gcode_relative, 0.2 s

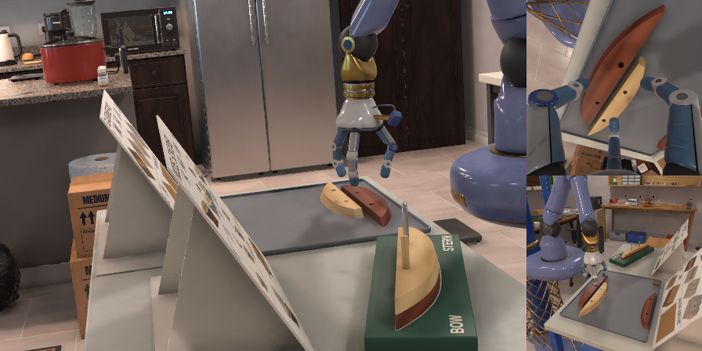R 374 -91 74, 5 1 -100, 100 2 5, 83, tips 0 -48 147, 43 25 147, -43 25 146. Base. Camera 780 1428 441, -14 -97 -22, -98 16 -9

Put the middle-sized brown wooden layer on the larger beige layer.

G91 G1 X-1.2 Y-8.8 Z-8.4 A0.0 B0.0 C0.0 S71.5
M100 (thumb) 0.0 2.6 -1.0
M100 (index) -7.6 -5.0 -1.0
M100 (middle) 6.8 -3.3 -1.0
